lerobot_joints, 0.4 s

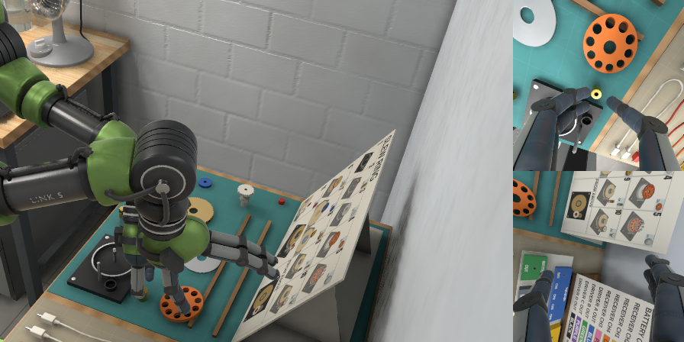R joints -17 19 88 0 -108 0, 640 -48 233, 59 19 -78, 75 23 62, 126, tips 0 -75 146, 12 74 147, -12 74 147. L joints -14 1 82 38 -66 108, 468 60 49, 0 0 -100, 26 -97 0, 23, tips 0 20 145, 12 -19 146, -12 -19 146. Torso joints 839. Camera 736 -551 854, -11 77 -62, 97 23 11
{"right_j1.pos": -17.1, "right_j2.pos": 19.5, "right_j3.pos": 87.7, "right_j4.pos": 0.2, "right_j5.pos": -108.5, "right_j6.pos": -0.5, "right_grip.pos": 100, "right_thumb_x.pos": 0.0, "right_thumb_y.pos": -74.9, "right_thumb_z.pos": 145.6, "right_index_x.pos": 11.5, "right_index_y.pos": 73.7, "right_index_z.pos": 146.7, "right_middle_x.pos": -11.5, "right_middle_y.pos": 73.7, "right_middle_z.pos": 146.7, "left_j1.pos": -14.3, "left_j2.pos": 1.1, "left_j3.pos": 81.6, "left_j4.pos": 37.8, "left_j5.pos": -65.8, "left_j6.pos": 108.4, "left_grip.pos": 18, "left_thumb_x.pos": 0.0, "left_thumb_y.pos": 20.2, "left_thumb_z.pos": 145.0, "left_index_x.pos": 11.5, "left_index_y.pos": -19.4, "left_index_z.pos": 146.3, "left_middle_x.pos": -11.5, "left_middle_y.pos": -19.4, "left_middle_z.pos": 146.3, "t1.pos": 839.0}

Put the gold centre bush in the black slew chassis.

{"right_j1.pos": -17.1, "right_j2.pos": 19.5, "right_j3.pos": 87.7, "right_j4.pos": 0.2, "right_j5.pos": -108.5, "right_j6.pos": -0.5, "right_grip.pos": 100, "right_thumb_x.pos": 0.0, "right_thumb_y.pos": -74.8, "right_thumb_z.pos": 145.6, "right_index_x.pos": 11.5, "right_index_y.pos": 73.6, "right_index_z.pos": 146.8, "right_middle_x.pos": -11.5, "right_middle_y.pos": 73.6, "right_middle_z.pos": 146.7, "left_j1.pos": -14.2, "left_j2.pos": 1.3, "left_j3.pos": 79.7, "left_j4.pos": 38.3, "left_j5.pos": -64.6, "left_j6.pos": 107.2, "left_grip.pos": 18, "left_thumb_x.pos": 0.0, "left_thumb_y.pos": 20.5, "left_thumb_z.pos": 145.1, "left_index_x.pos": 11.5, "left_index_y.pos": -19.5, "left_index_z.pos": 146.3, "left_middle_x.pos": -11.5, "left_middle_y.pos": -19.5, "left_middle_z.pos": 146.3, "t1.pos": 839.0}
